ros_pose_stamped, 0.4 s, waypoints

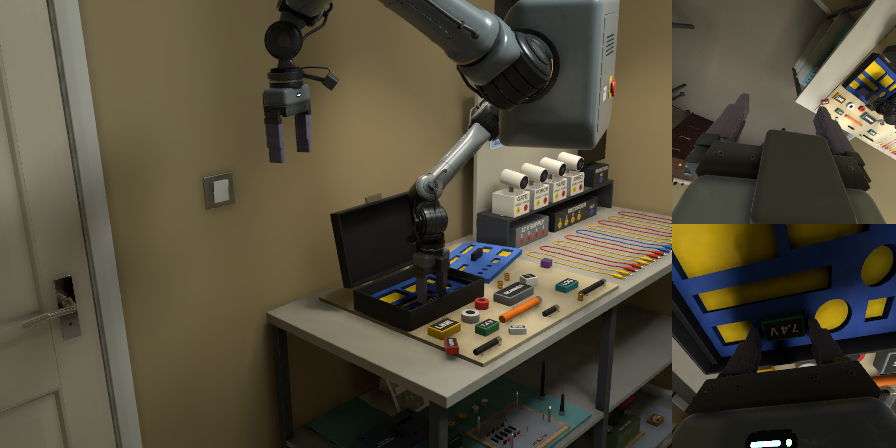R 336 -212 63, 0 0 -100, -38 -93 -1, 66. L 448 291 545, 0 0 -100, 0 -100 0, 94. Base. Camera -228 1445 803, 43 -85 -29, -90 -44 -4
right_pose: {position: {x: 0.3356, y: -0.2123, z: 0.0627}, orientation: {x: -0.981, y: 0.192, z: -0.001, w: 0.002}}
right_gripper: {position: 0.0661}
left_pose: {position: {x: 0.4484, y: 0.2907, z: 0.5451}, orientation: {x: 1.000, y: 0.000, z: 0.000, w: 0.000}}
left_gripper: {position: 0.0940}
base: {forward: 0.0000, left: 0.0000, turn_left: 0.000}

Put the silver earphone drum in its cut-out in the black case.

right_pose: {position: {x: 0.2839, y: -0.2048, z: 0.1028}, orientation: {x: -0.981, y: 0.192, z: -0.001, w: 0.003}}
right_gripper: {position: 0.0621}
left_pose: {position: {x: 0.4483, y: 0.2907, z: 0.5450}, orientation: {x: 1.000, y: 0.000, z: 0.000, w: 0.000}}
base: {forward: -0.0001, left: -0.0002, turn_left: 0.000}
